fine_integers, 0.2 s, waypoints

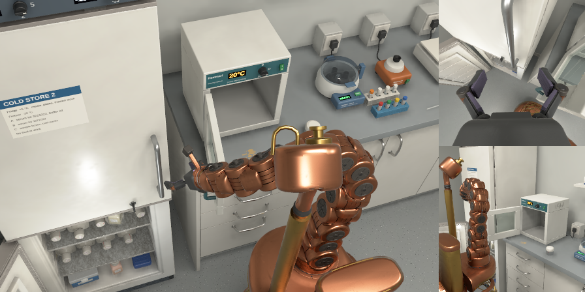R 307 398 611, 67 39 -63, 48 -88 -3, 96. Camera -581 608 1875, 59 -23 -78, -32 -95 3
30658,39835,61128,-25600,-6356,-12132,9599

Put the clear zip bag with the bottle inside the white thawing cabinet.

29761,44678,58015,-26073,-6222,-11228,9600
